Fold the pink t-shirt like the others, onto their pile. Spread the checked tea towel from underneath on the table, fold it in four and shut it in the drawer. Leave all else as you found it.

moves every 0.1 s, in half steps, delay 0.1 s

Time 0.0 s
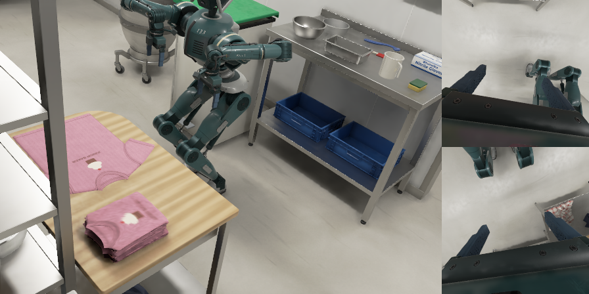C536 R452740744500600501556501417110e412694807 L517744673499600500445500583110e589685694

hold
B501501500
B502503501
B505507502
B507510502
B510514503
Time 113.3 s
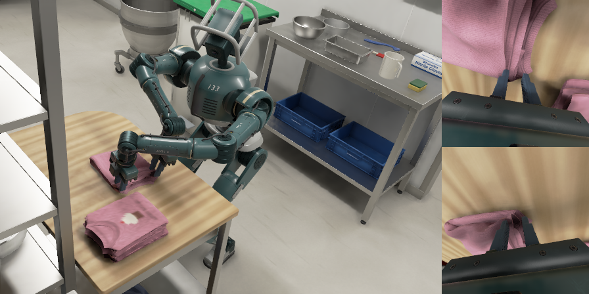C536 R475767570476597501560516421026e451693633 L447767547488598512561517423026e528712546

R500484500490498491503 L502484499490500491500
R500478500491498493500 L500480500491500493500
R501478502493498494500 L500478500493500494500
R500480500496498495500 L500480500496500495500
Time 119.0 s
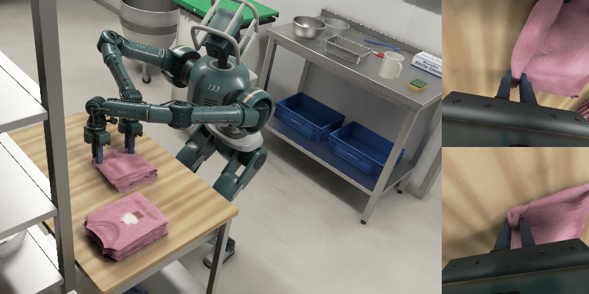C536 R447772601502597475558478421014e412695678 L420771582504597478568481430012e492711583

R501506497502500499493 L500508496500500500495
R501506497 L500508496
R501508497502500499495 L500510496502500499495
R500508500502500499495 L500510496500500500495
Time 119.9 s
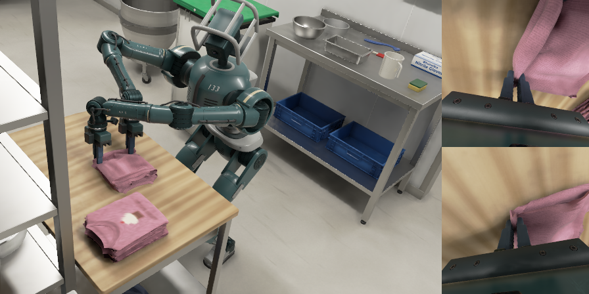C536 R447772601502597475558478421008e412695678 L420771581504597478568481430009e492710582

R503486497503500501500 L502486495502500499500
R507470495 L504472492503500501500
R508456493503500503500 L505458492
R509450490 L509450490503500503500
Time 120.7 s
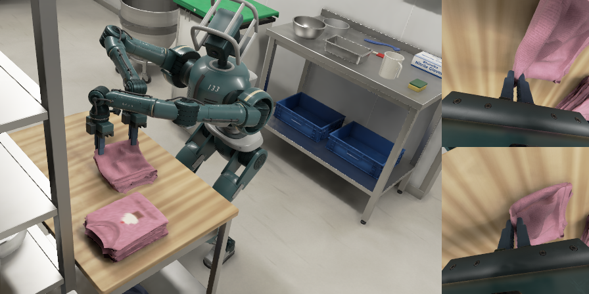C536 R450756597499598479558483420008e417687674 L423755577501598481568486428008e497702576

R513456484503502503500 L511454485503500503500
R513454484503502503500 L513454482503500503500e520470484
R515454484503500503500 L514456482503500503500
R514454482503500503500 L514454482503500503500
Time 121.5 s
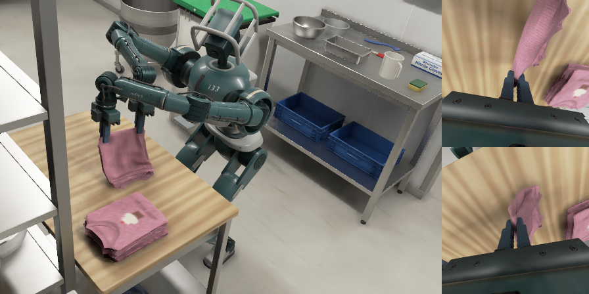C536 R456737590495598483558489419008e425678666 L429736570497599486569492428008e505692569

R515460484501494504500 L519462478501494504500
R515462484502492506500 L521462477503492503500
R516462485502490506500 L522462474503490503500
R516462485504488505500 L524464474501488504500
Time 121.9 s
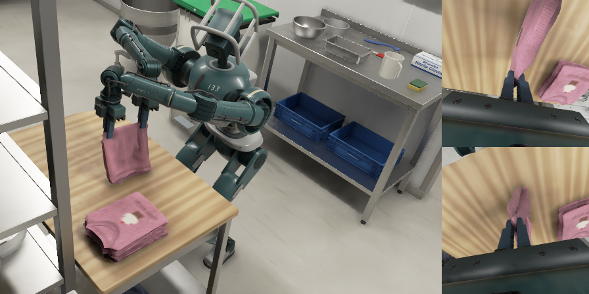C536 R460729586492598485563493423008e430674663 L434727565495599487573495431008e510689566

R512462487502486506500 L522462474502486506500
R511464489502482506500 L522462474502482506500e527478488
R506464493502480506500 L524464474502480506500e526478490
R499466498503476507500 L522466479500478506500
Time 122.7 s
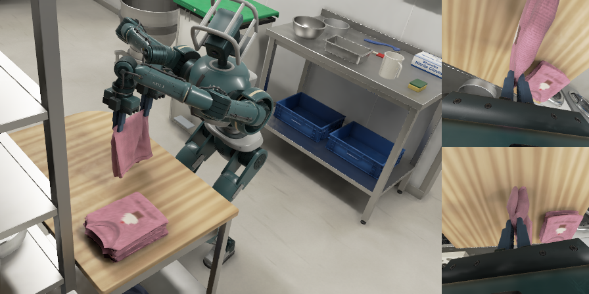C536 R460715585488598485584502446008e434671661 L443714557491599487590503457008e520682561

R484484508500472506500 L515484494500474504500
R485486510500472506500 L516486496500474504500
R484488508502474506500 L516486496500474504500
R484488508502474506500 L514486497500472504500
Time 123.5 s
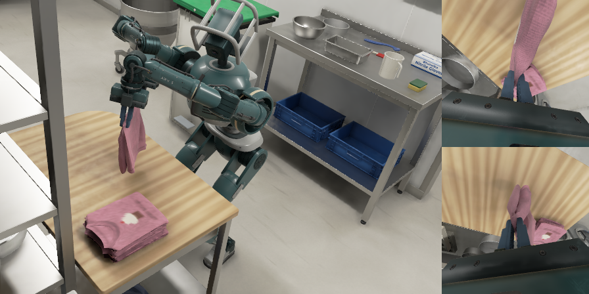C536 R453709588487597481598510484007e430672666 L449708555489598484599510495007e527678559

R483492506502472506500 L510490505500474504500e513488501
R483492506503472507500 L508494505500472506500
R483492506501474508500 L508494505500472506500
R483494506501474508500 L509492507501474508500
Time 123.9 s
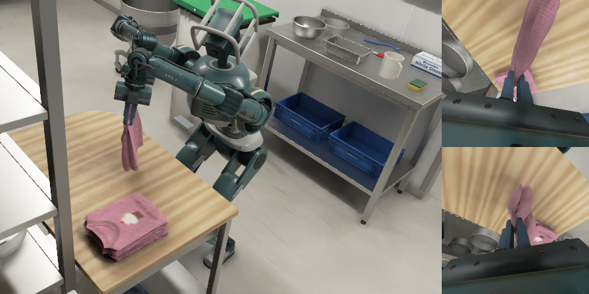C536 R449708590486597479599515504007e428673668 L451707556488598481598514514007e529676559

R481494505501472508500 L510492509501474508500
R482494503502472510500e495500510 L510494509501474508500
R480494503502474510500e498498511 L511494511498474507500
R480494503502474510500 L511494511498474507500
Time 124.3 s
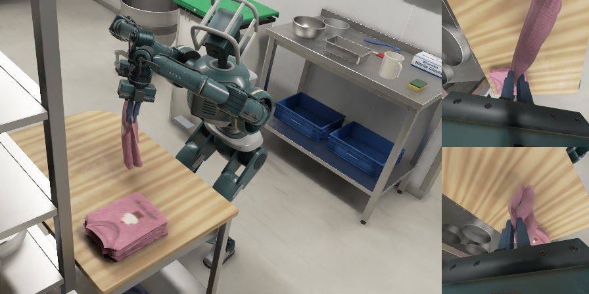C536 R445706591484596477595521523007e426674671 L453705559486597479592520532007e532675559

R480494503502474510500 L511494513501474508500
R480496503502474510500 L509496514502474510500
R479496501502474510500 L510496515500474511500e518486502
R479496501504474509500 L508496516499474509500e517484504
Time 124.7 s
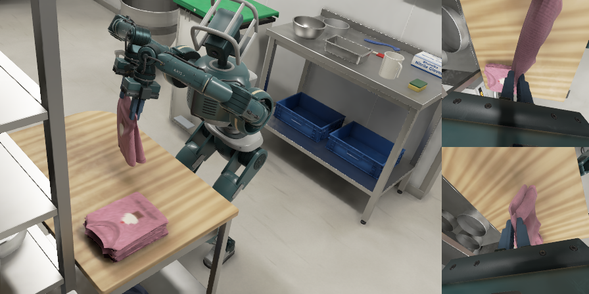C536 R441706591482595475587527541007e425675672 L455704561483596476583527549007e535673559

R479496501502472510500 L511496517501474508500
R478498500502472510500 L509498518502474510500
R478498500502474510500 L507498519500476511500
R483498500501480508500 L506500517499480509500
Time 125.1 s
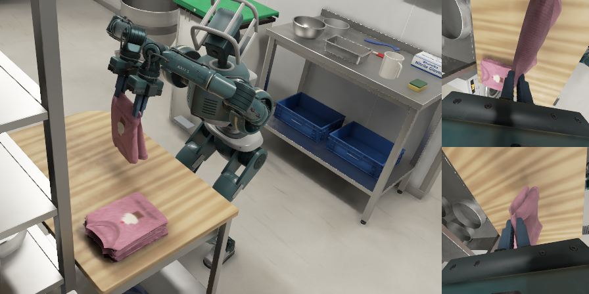C536 R436705591481594472574533559007e423676674 L457704566481594472569533565007e538671559

R487500500500486506500 L504500511500486504500
R494500500501492504500 L502500506501492502500
hold
hold
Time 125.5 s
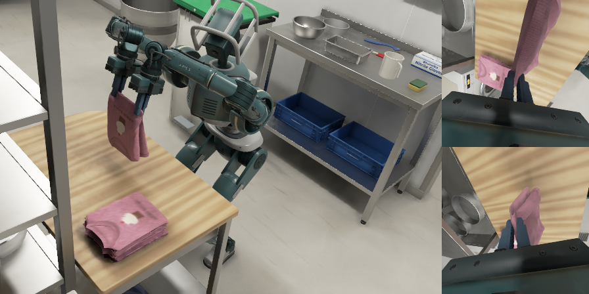C536 R435705591480594472570534563007e422677674 L457704567480594471565534568007e538670560

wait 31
B500501500
B500505500
B500509500
B500514500
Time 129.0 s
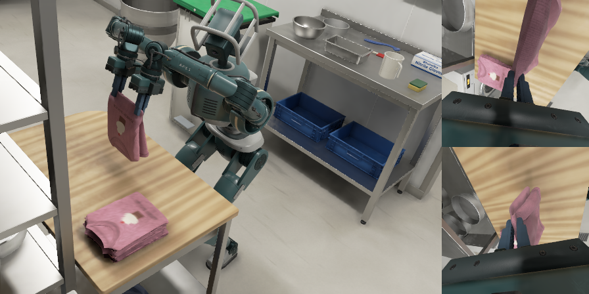C536 R435705590480594472570534563007e423677673 L458704566481594471565534568007e539670558

R500500500 B500519500
B500523500
B500526500
B500529500
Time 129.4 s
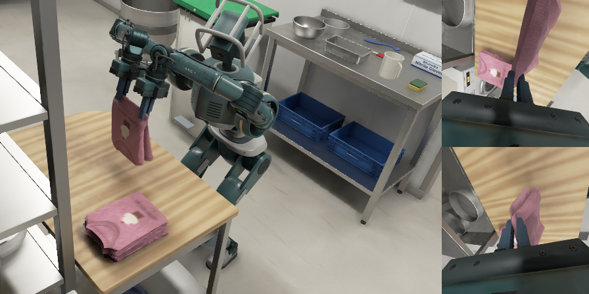C536 R441705584480594472570534563007e430677667 L464704560481594472565534568007e545670552

B500532500
B501535501
B501537501
B500538500
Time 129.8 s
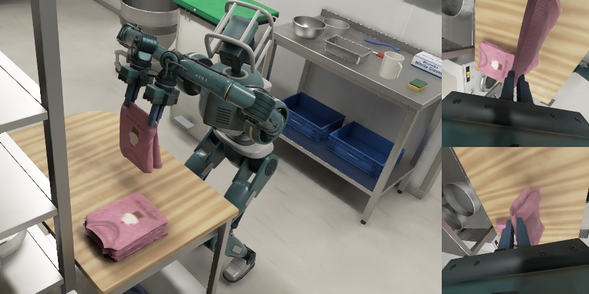C536 R450705574480594472570534563007e439677656 L473704550481594471565534568007e555670541

B500539500
B500539500
B500539500
B500538500
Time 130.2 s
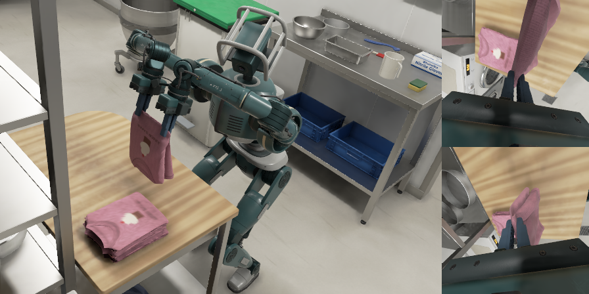C536 R462705562480594472570534563007e451677644 L485704538480594472565534568007e567670529

B500537500
B500534501
B500532501
B501529500
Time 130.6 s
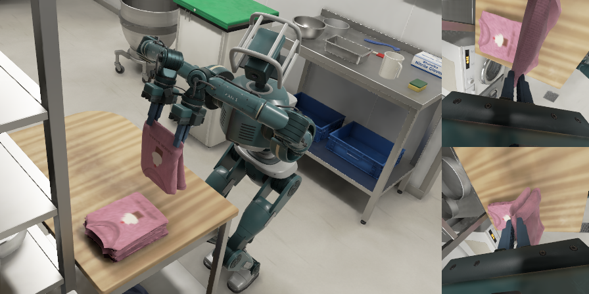C536 R472705551480594472570534563007e461677633 L496704527481594472565534568007e577670519

B501526500
B500522500
B500518500
B500514500
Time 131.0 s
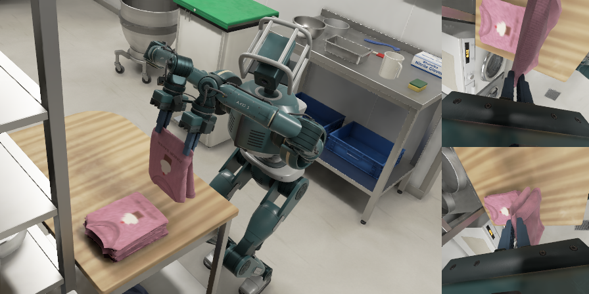C536 R480705543480594472570534563007e467677626 L503704518480594472565534568007e584670511

B500509500
B500505500
hold
hold
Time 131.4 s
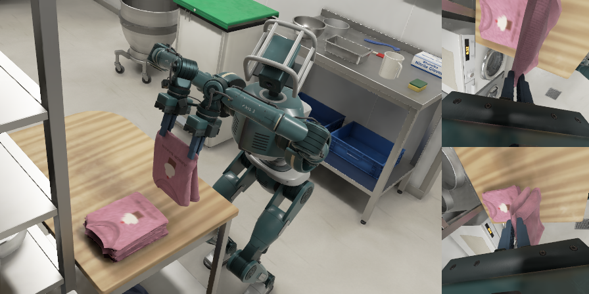C536 R482705541480594472570534563007e469677624 L505704517480594472565534568007e585670509

hold
hold
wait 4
R493498494499500503500 L493498494499500503500
R484496487496500506500 L484496485496500506500
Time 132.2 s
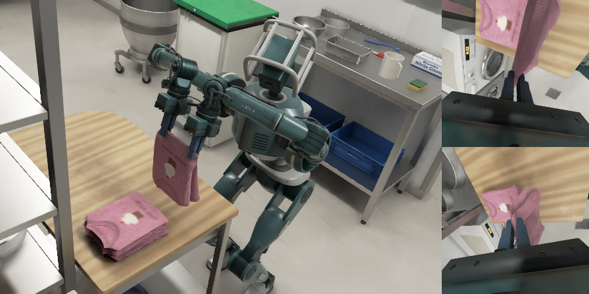C536 R481705540480594471570534563007e469677624 L504704516480594471565535568007e585670509

R474494476493500509500 L474496476493502509500
R468494471491498510500 L467494470492502512500
R465494468489498511500 L465494468492502514500
R464494467490500512500 L465494468492502514500
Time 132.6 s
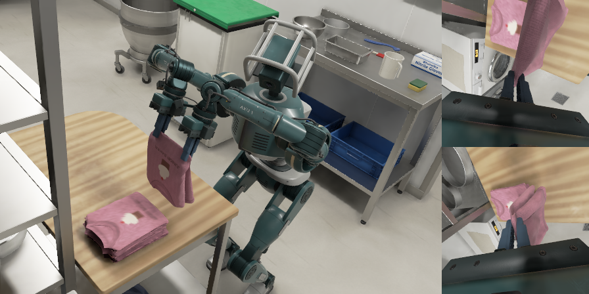C536 R475704535474590465567542561007e469678622 L498702510472590467563543565007e584671509

R464494467490500512500 L464494467492502512500
R464494467490500512500 L464494467490502512500e493502503
R462494467489500511500 L462496467490500514500e494502502
R465494468489500511500 L465496468492500514500e493506498
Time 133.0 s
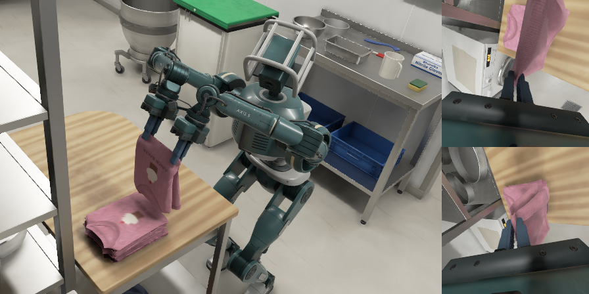C536 R467702527467585459563552557007e470679620 L490701504464585461559553561007e582672509

R465496468490498512500 L464496467492502512500e490508497
R464498467490498512500 L464498467490502512500e490508497
R464498467489500511500 L464498467490502514500e491508499
R465498468489500511500 L466498468492500514500
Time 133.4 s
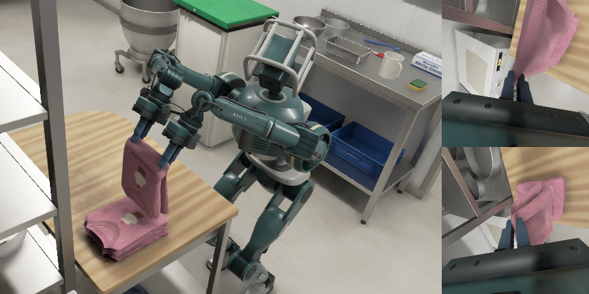C536 R460702520461579453558561554007e470680618 L483701496456579457555561557007e580674509

R465498468490500512500e503504490 L466498468492500512500
R464498467490500512500e504502488 L465500468492500512500
R466498466489500511500 L464500467490500512500
R465500468489500511500 L466500466490500512500
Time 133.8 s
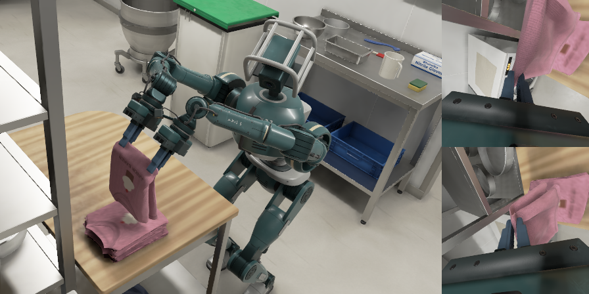C536 R453702513455572447553569549007e470682615 L476701490450572452550569553007e577676509

R465500468490500512500 L466502466490500512500
R466502468490500512500 L466502466490500512500
R466502468489500511500 L466502468489500511500
R465502468489500511500 L465502468489500511500
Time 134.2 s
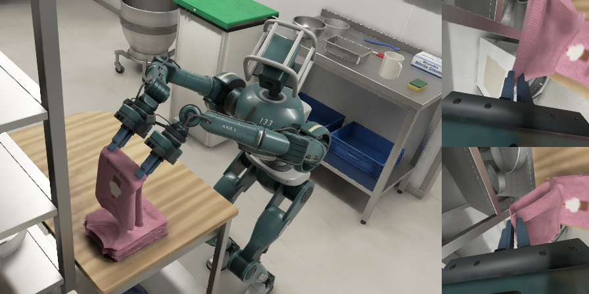C536 R445702506450564442548576544007e471685612 L468701482445565447544576547007e573680509

R465502468491500510500 L465502468491500510500
R466502468491500510500 L466504468491500510500
R466504468491502510500 L466502468489500511500
R467504470491500510500e509510479 L466504468491500510500e479512508
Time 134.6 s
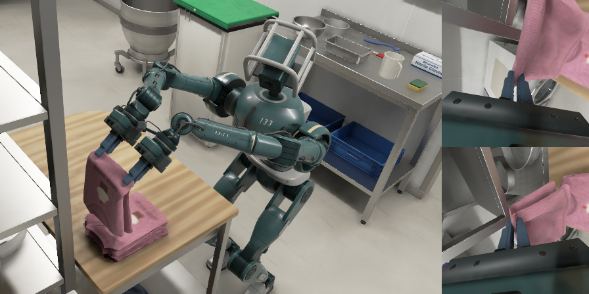C536 R438703500446557438542582539007e472688607 L461702476440557443539582542007e568684510

R465506470491500510500 L467506470491500510500
R467506470491500510500 L469508469492500507500
R467512470492500507500 L469512469492500507500
R470516471494500507500 L470514471494498507500
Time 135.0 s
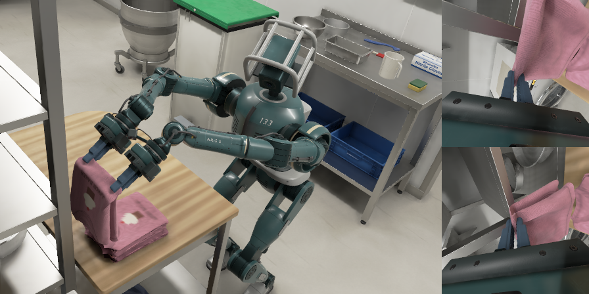C536 R431705493443550435537586534007e474692602 L454704469437550440534586537007e563688512

R475514479 L477514479496500506500
R484510485497500503500 L484510485497500503500
R493504492497500503500 L492506490
hold
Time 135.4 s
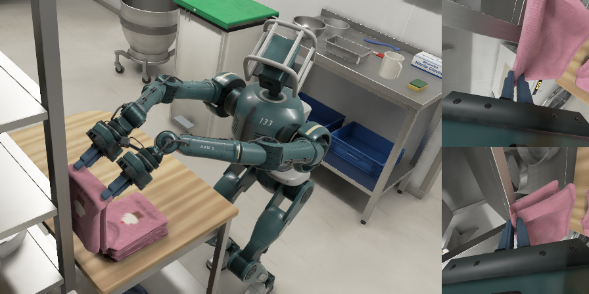C536 R428707489442547434535588532007e476695598 L450706465437548439532588535007e559691513

L500498500499500503500
hold
hold
hold
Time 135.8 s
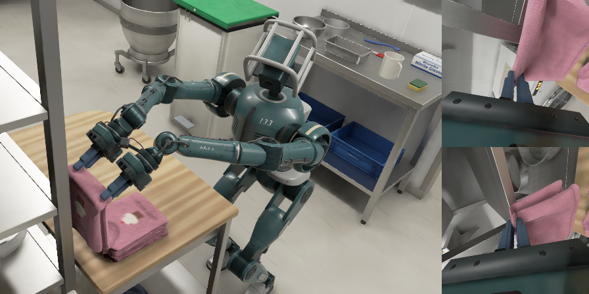C536 R428707489441547434535588532007e476695598 L450706465436547439531588535007e559691513

hold
hold
hold
hold
